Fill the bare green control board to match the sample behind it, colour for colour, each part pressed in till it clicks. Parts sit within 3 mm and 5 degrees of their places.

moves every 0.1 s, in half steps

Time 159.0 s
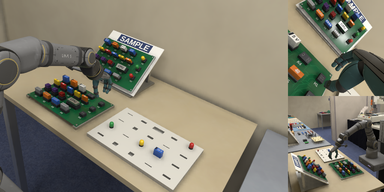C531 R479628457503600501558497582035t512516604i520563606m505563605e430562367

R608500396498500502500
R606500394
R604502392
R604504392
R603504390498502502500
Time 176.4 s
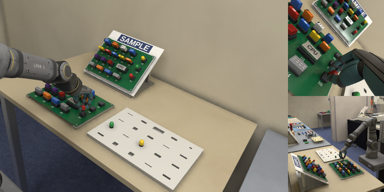C531 R463634439502600502559497581007t513530604i521547605m505551605e421557348

hold
R500502500502498498500
R498504500502496496500
R498506500
R500510500
R500516498500498500500
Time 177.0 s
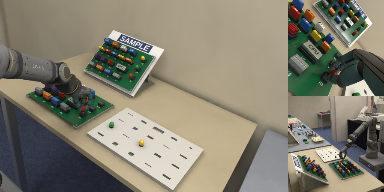C531 R462634439503600503558495582007t513530604i521547605m505551605e421557348

R502520498
R502524498
R502528500
R502526500
hold
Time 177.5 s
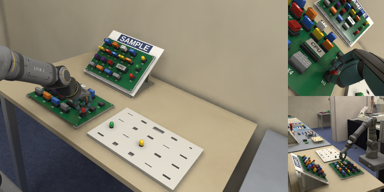C531 R462637439503600504557495582006t513530604i521546605m505550605e422557349

R502504498
R502496498
R502494500
Ri497491496m499488494
hold
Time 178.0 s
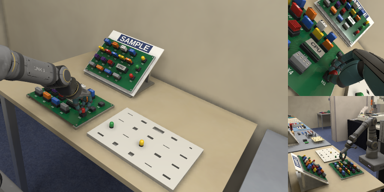C531 R462637439503600503557496582007t513530604i521546605m505551605e422557349

hold
R502498498t502513496i498493498m500491496
R502500498t501505499i499498499m500497499
Rt500499500i500501500m500501500
R502498498t500499500m500501500
R502484500t500498500i500501500m500502500
R508468498t500498500i500502500m500502500
R532456489t500494500i500507500m500505500
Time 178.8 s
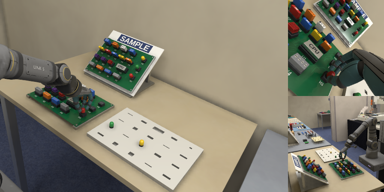C531 R463634439503600503557495582013t513526605i521550605m504554606e421557348

R561454475498502502500t500489500i500514499m501510500
R597468460496502504500t500489500m501509500
R619486451496502504500t500493500i499508500
R623506451496502504500
R613520455
